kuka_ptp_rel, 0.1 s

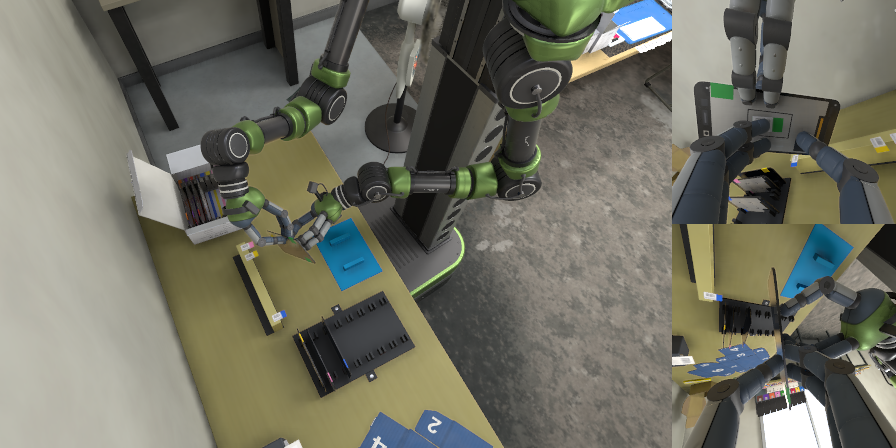R joints -20 25 95 34 -84 -157, 535 110 1064, -39 57 -72, -90 -39 17, 0, tips 0 -7 145, 12 6 147, -12 7 146. L joints -29 -23 121 -13 -37 75, 510 112 1011, 97 25 -8, 14 -76 -63, 28, tips 0 22 146, 12 -24 147, -12 -21 147. Torso joints 682. Base. Camera 673 537 1963, -25 -38 -89, -84 55 0

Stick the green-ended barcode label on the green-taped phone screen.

R: PTP_REL {A1 0.00, A2 0.22, A3 -0.41, A4 0.01, A5 0.16, A6 -0.11}
L: PTP_REL {A1 -0.30, A2 -0.12, A3 0.08, A4 -0.43, A5 -0.02, A6 0.49}
L: GRIP(27.0)
L: SET_index({index_x 0.0, index_y 1.9, index_z -0.1})
